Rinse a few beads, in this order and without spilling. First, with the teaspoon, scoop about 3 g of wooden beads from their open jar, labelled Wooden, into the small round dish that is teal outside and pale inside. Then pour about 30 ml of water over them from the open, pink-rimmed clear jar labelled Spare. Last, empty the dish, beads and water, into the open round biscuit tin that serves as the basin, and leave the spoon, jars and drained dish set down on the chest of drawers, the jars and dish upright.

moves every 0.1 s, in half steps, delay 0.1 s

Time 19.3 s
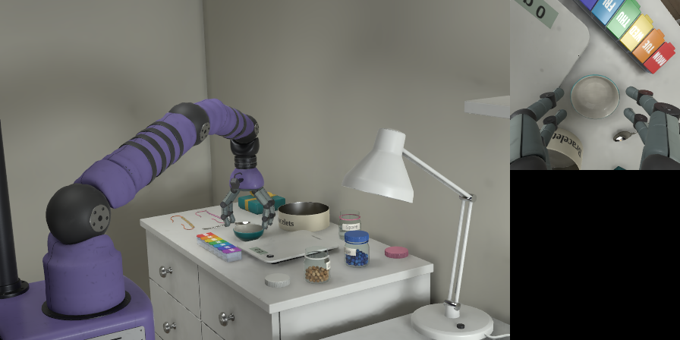C512 R492637730500600500405500531089t519448646i518553647m482553647r482448647e462558654

R500524500t500504500i500492500m500492500r500508500
R499518498t500503500i500496500m500496500r500503500
R501508497502500499500i500496500m500497500r500504500
R502502499t500506500i500492500m500492500r500509500
Rt500499500i500500499m500499500r500499500
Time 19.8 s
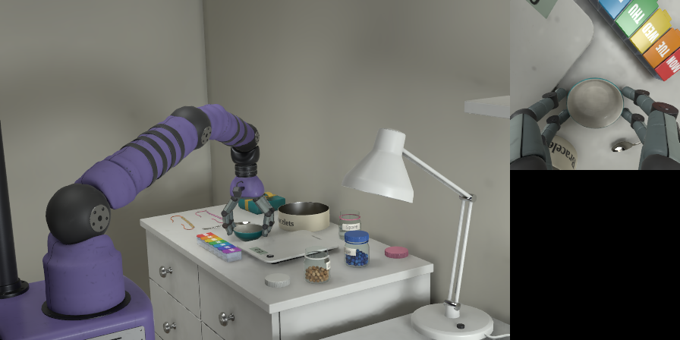C512 R492641730500600501404500529078t519452646i518546647m482546647r482455647e463559654

Rt499500500i500503500m500502500
Rr500495500
Rr500498500
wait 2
Rt501506500i500495500m500496500r500505500
hold
Rm500495500r500505500
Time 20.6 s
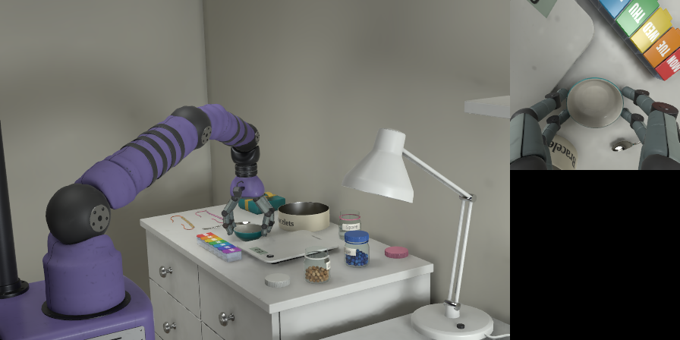C512 R492641730500600501404500529073t519456647i518545647m482545647r482455647e462559654

Rt500501500i500497500r500503500
Rt500504500i500492500m500492500r500508500
Rt500507500i500489499m500489499r500511499
Rm500490499
Rm500491499
Rt500505499i500492499m500493499r500508499
Rt500504500i500494500m500494500r500507500
Rt499503500i500495500m500495500r500506500
R500494500t499502500i500496500m500496500r500504500
R500488500i500495500r500505500
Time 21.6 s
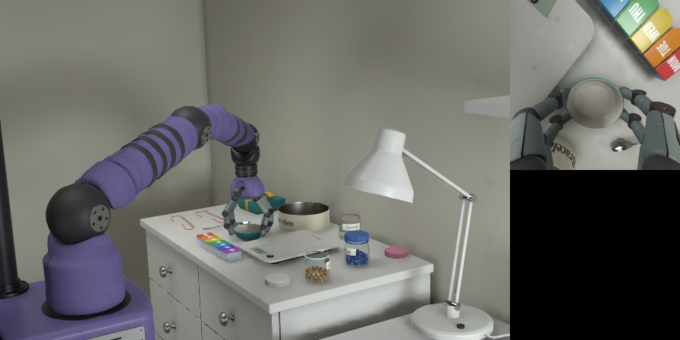C512 R492641730500600500404500529070t518457647i518543647m482543647r482457647e462559654

R502478495t500504500i500493500m500494500r500507500
R511464485t500505499i500492499m500492499r500508499
R526458467498500501500
R542464446
R554478433t500504500i500494500m500494500r500506500
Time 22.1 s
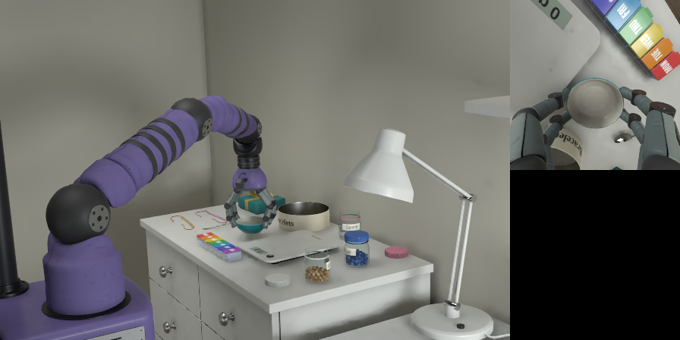C512 R496633725500600500404500529069t518458646i518543646m482542647r482457646e466550648

R557486430t500503500i500495500m500496500r500505500
R555494430t500502500i500497500m500497500r500504500
R557502430
R553508435t500503500i500495500m500496500r500505500
R542512448i500494500m500494500r500506500
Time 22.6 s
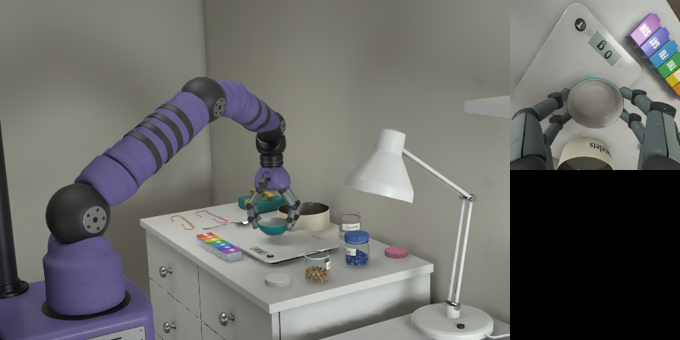C512 R513632703500600500404500529070t518457646i518543647m482543647r482457647e474541635

R525514465t500504500
R510516486
R501516497
R500512500
R500506500
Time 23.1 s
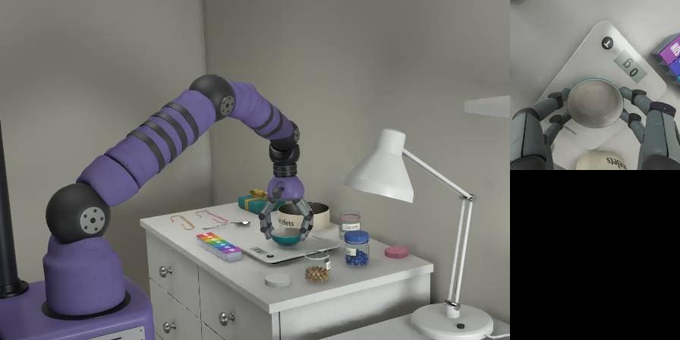C512 R516636699500600500404500529070t519457646i518543647m482543647r482457647e477541633

hold
hold
hold
Rt500501500i500496500m500497500r500504500
Rt500493502i500505502m500506502r500495502
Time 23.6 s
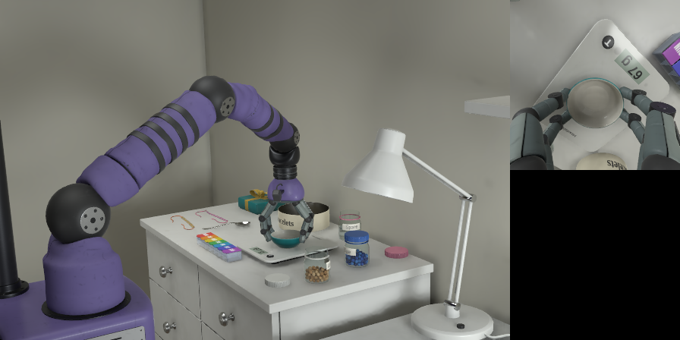C512 R516637699500600500404500529070t519457646i518543647m482543647r482457647e477542633

Rt500481503i500518502m500519502r500482502
Rt500473501i500523501m500523501r500477501
Rt500480499i500523498m500523498r500476498
Rt500490498i500515498
Rt500494498
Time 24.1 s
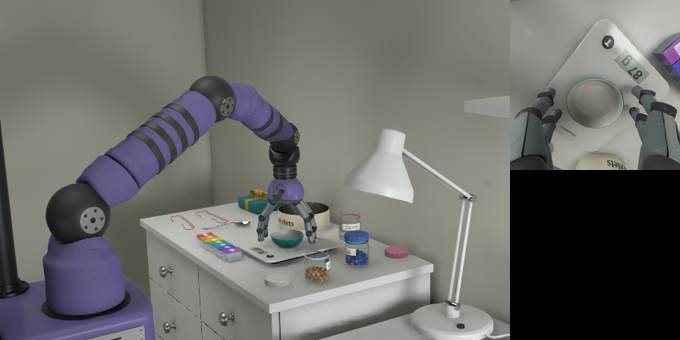C512 R516637699500600500404500529126t519429648i518572647m482571648r482429647e477542633

Ri500502499m500503499
hold
R500496500t500502500i500499500m500499500r500501500
R500486500m500499500
R497468503502498499500t500506500i500495500m500496500r500504500
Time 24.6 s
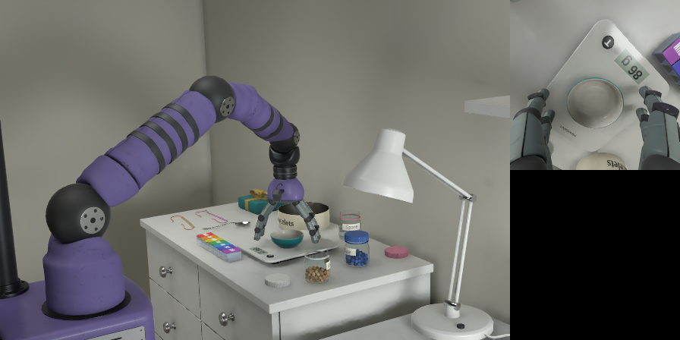C512 R516636699500600500404500529126t519426647i518573647m482573647r482427647e477541633

R493446509m500496500r500504500
R481442529506496500500t500509500i500492500m500491500r500509500
R464460556511490500500t500510500i500489500m500489500r500511500
R452478576514486497500t500509500i500489500m500490500r500510500
R445486587516486496500t500507499i500490499m500490499r500510499
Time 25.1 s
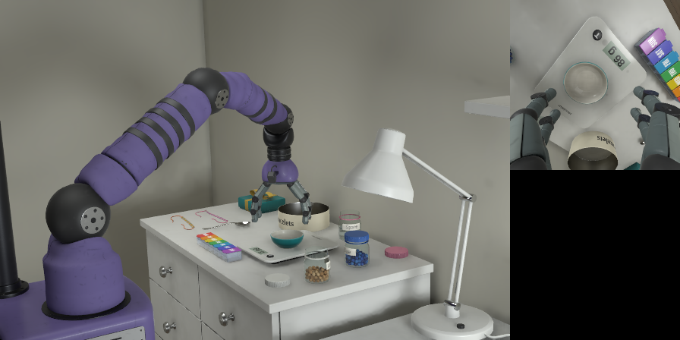C512 R511624708500600506403499523105t519439647i518561647m482561647r482440647e472538635

R442486590518486497500t500505499i500490499m500490499r500510499
R444490589518484497500t500505500i500489500m500489500r500511500
R442494590518484497500t500507500i500488495m500488495r500512495
R442498590518486497500t500508500i500487491m500488491r500512491
R444500589519486499500t500508500i500487486m500487486r500513486
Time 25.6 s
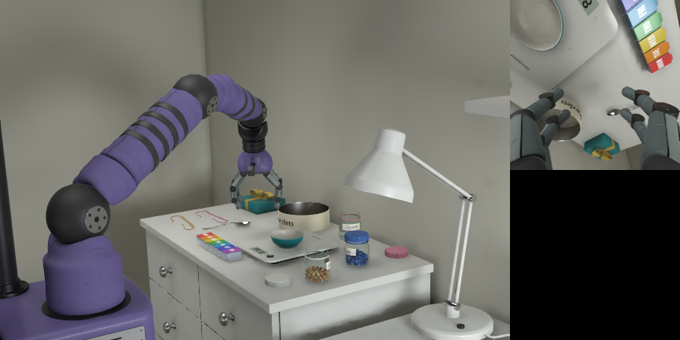C512 R495622734501597523400499508077t519449646i518542644m482543644r482457644e465544645

R444502589519484499500t500508496i500488489m500488489r500512489
R446510589519484499500t500509492i500489493m500489493r500511493
R445516587519486499500t500509489i500491497m500491497r500509497
R450530578517486500500t500512488m500494499r500506499
R458548569515488501500t500510492i500497500
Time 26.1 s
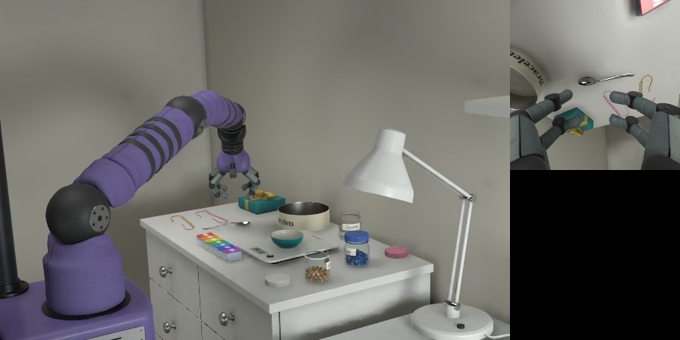C512 R479624759497592539400500494044t519465636i518525630m482525631r482475631e458560657

R468552552511492502500t500508496
R482536530507496502500t500496502i500499500m500499500r500501500
R492516514504498500500t500501499i500495498m500495498r500505498
Rt500502499i500499500m500499500r500501500
R498502501t500506498i500497499m500497499r500503499
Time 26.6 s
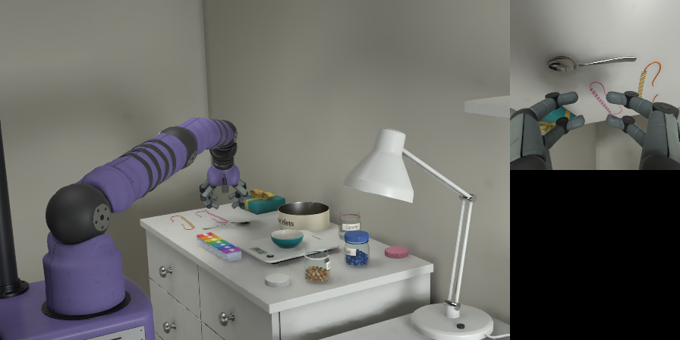C512 R473634770494589545401500488033t519472631i518521630m482521630r482479630e454572662

Rt500504500i500503501m500502501r500498501
hold
R502502499
R500508500
R500520500r500499500
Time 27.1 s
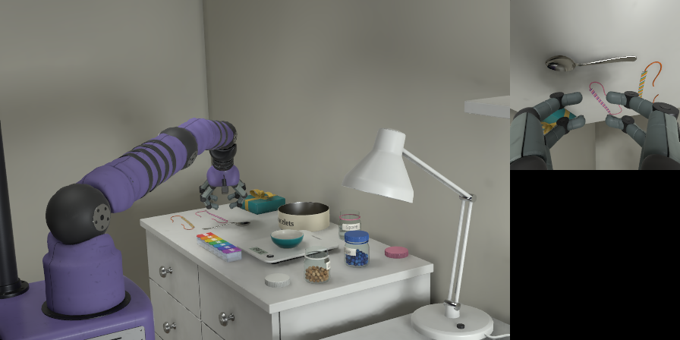C512 R473635770494589545401500488030t519477631i518523630m482522630r482478630e454572662

R499532498
R499538498
R499536498
R499530498499498498500
R500522496
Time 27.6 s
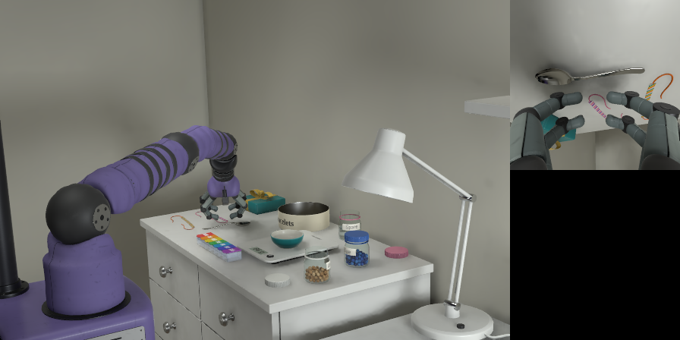C512 R473644769494589545401500488030t519477631i518523630m482522630r482477630e454576662

R501512491
R503504484
R500500478
R499498475
R501498468
